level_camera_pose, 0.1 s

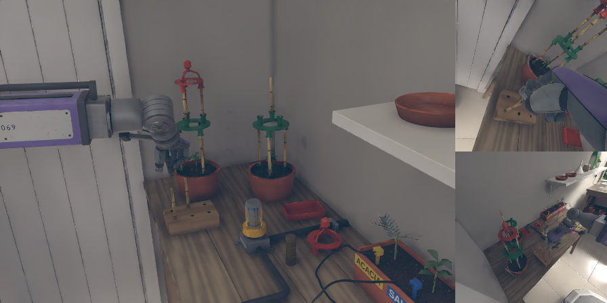R -173 462 1002, 0 100 0, 4 0 100, 0, tips 39 68 92, 21 92 122, 6 33 100, -8 27 81, -18 28 72. Base. Camera 639, -2 37 93, 100 5 0
R457615501500600500504500600000t500500500i500500500m500500500r500500500l500500500 B500500500

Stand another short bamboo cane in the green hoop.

R457619501m500501500r500500499
